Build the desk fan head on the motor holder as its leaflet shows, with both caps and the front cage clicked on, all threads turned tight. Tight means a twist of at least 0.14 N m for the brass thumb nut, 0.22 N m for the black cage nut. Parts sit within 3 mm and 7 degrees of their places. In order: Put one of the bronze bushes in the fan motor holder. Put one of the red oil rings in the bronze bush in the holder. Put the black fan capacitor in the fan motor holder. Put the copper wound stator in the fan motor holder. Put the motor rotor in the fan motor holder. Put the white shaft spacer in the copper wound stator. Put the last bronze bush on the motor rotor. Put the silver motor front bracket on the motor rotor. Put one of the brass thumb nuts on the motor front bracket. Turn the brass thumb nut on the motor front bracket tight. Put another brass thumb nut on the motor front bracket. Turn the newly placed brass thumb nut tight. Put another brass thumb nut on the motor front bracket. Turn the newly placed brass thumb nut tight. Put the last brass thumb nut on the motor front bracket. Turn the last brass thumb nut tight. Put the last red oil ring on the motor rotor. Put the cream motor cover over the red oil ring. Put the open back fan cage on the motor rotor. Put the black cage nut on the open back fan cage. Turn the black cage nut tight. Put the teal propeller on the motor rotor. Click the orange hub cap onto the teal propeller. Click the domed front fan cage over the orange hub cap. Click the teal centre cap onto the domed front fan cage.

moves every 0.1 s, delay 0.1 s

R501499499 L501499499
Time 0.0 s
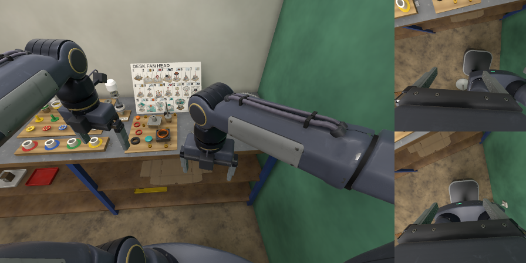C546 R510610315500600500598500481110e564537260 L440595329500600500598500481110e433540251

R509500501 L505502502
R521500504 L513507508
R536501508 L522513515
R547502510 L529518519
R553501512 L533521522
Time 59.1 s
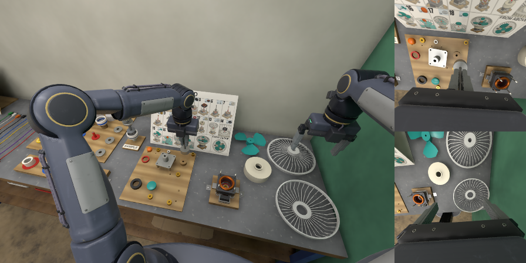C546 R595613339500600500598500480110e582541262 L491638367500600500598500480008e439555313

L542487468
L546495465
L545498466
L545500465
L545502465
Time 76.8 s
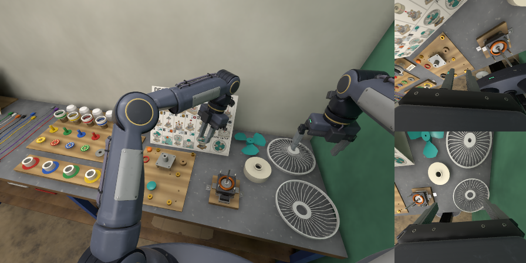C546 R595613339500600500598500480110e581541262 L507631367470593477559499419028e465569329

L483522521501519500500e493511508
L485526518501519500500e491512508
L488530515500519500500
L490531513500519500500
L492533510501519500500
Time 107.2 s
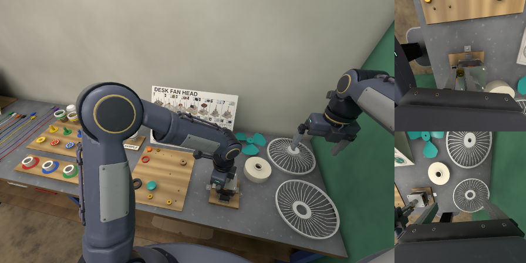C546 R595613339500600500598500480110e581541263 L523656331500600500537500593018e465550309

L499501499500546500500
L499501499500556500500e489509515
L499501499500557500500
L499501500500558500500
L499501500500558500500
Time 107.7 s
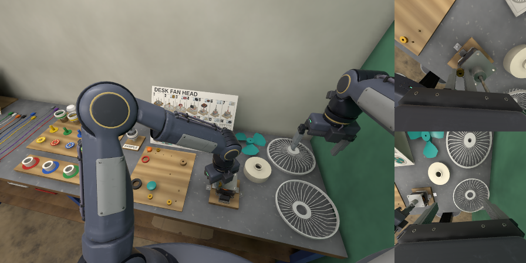C546 R595613339500600500598500480110e581541263 L523656331500600500594500535018e461553314

L499501500500558500500e489513515
L499501500500557500500
L500501500500558500500
L500501500500557500500
L500501500500557500500e491515515
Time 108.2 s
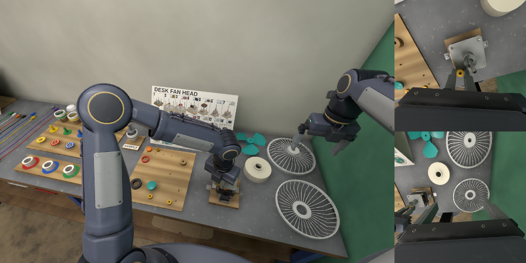C546 R595613339500600500598500480110e581541263 L523656331500600500577500436018e456558320

L500501500500558499500
L500500500500556499500
L500500499500558500500e492516513
L500500499500557500500
L500500499500558500500
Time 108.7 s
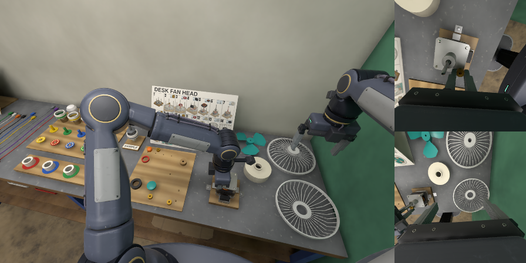C546 R595613339500600500598500480110e581541263 L523656331500600500484500401018e452565327

L500500499500558500500e494518513
L500500499500557500500
L500500499500556500500
L500500499500557500500e495518511
L500500499500556500500
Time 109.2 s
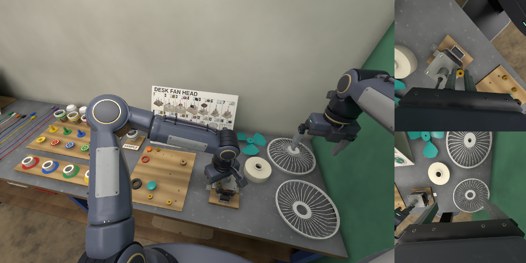C546 R595613339500600500598500480110e581541262 L523656331500600500406500465018e449574332

L499500499500557500500
L499500499500557500500e496518510
L499500499500557500500
L499500499500556500500
L499500499500552500510e498517507
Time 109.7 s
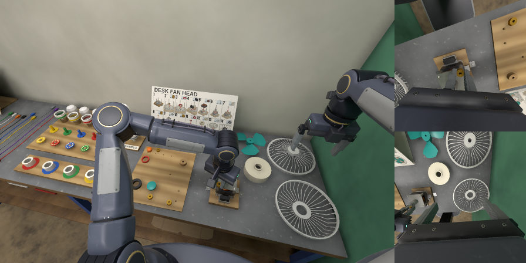C546 R595614339500600500598500480110e581541262 L523656331500600500423500564018e447583337

L499500499500533500507
L499500499500513500500
hold
L500500499500496500500
L500500499500476500500
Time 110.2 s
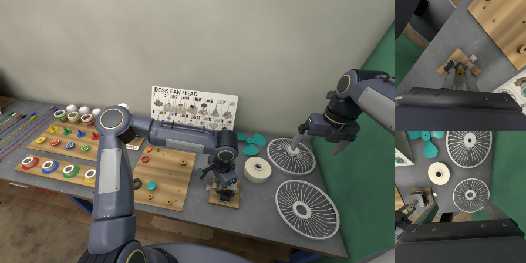C546 R595613339500600500598500480110e581541262 L523656331500600500454500589025e446587339

L499499500500456500500
L499499499500446500500e502486493
L500499499500444500500
L500499499500443500500
L500499499500444500500e503485493
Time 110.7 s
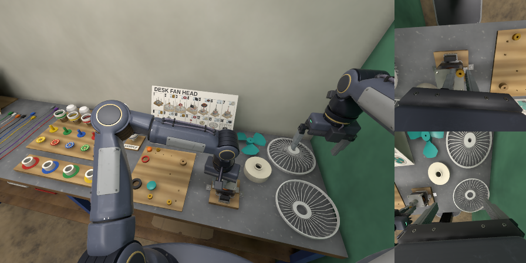C546 R595613339500600500598500480110e581541262 L523656331500600500403500525025e447581336

L499499499500443500500
L499499499500443500500
L500499499500443500500e504485491
L500499499500443500500
L499500500500442500500
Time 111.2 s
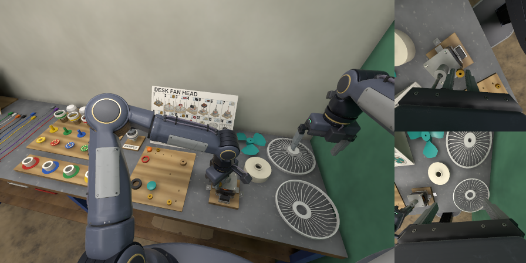C546 R595613339500600500598500480110e581541263 L523656331500600500429500429025e449572332

L499499500500442500500e506486490
L499499499500443500500
L500499499500443500500
L499499499500444500500e507487489
L499499499500444500500
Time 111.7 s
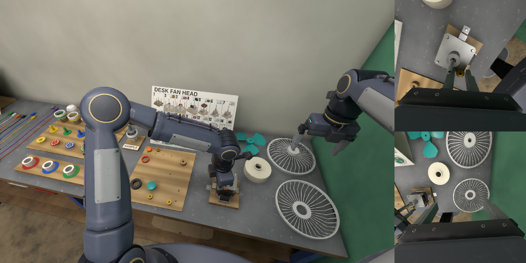C546 R595613339500600500598500480110e581541263 L523656331500600500527500404025e453564326

L499500499500443500500
L500499499500445500500e508489489
L500499499500444500500
L499499499500444500500
L499499499500443500500e509490489
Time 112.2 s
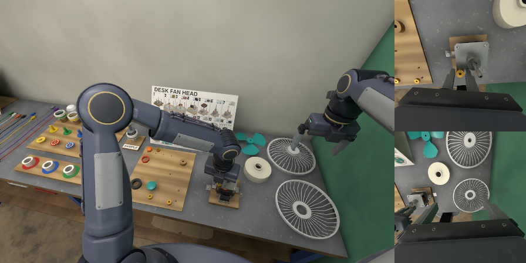C546 R595613339500600500598500480110e581541262 L523656331500600500597500475025e457557319

L500499499500444500500
L500499499500444500500
L499499499501444500500
L499499499501443500500e509492488
L499500499500447500500
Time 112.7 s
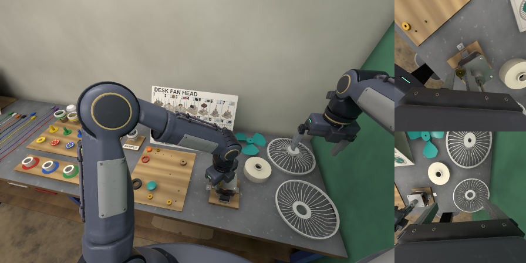C546 R595613339500600500598500480110e581541263 L523656331500600500571500571025e463552312

L499500500500466500500
hold
hold
L499499499500500500475
hold
hold
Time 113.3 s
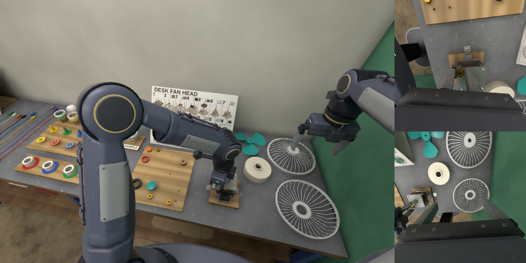C546 R595613339500600500598500480110e581541263 L523656331500600500537500593025e465550309

hold
hold
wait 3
L500500499500523499500
L500500499500547499500
L500500499500557500500
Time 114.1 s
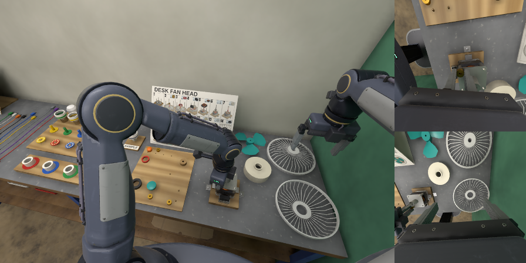C546 R595613339500600500598500480110e581541263 L523656331500600500547500588018e464550310

L500500499500556500500e489511515
L500500499500557500500
L500500499500558500500
L499500499500557500500
L499500499500557500500e490513515
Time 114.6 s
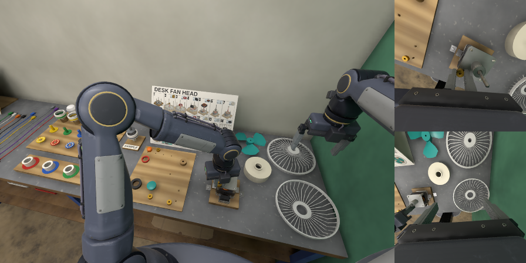C546 R595613339500600500598500480110e581541263 L523656331500600500600500504018e459555316

L499500499500556500500
L499500499500558500500
L499500499500557500500
L499500499500556500500e492516514
L499500499500556500500
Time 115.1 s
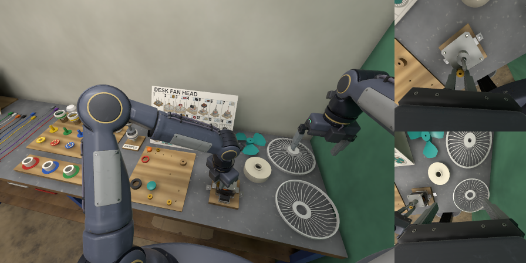C546 R595613339500600500598500480110e581541262 L523656331500600500553500415018e454561323

L499500499500557500500
L499500499500556501500e494517513
L499500500500557501500
L499500500500557500500
L499500500500557500500
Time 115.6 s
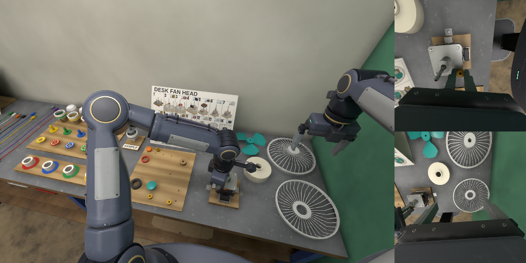C546 R595613339500600500598500480110e581541262 L523656331500600500454500411018e450569330

L499500500500557500500e494518512
L499500500500557500500
L499500500500556500500
L499500500500557499500e496518509
L499500500500557499500
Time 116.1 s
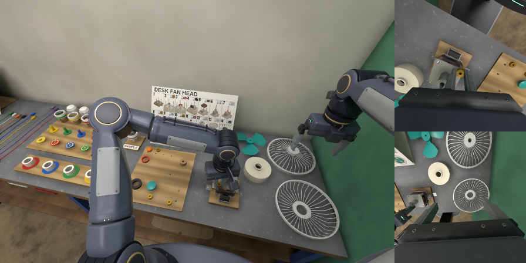C546 R595613339500600500598500480110e581541263 L523656331500600500400500496018e448578335

L499500500501557499500e497518508
L499500500501558500500
L500500500500553500510
L500500500500534500507
Le499506503
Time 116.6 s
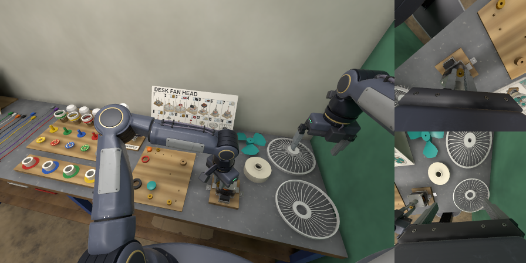C546 R595613339500600500598500480110e581541263 L523656331500600500445500584018e446586339

hold
hold
hold
L499499498500496500500
L499499498500477500500
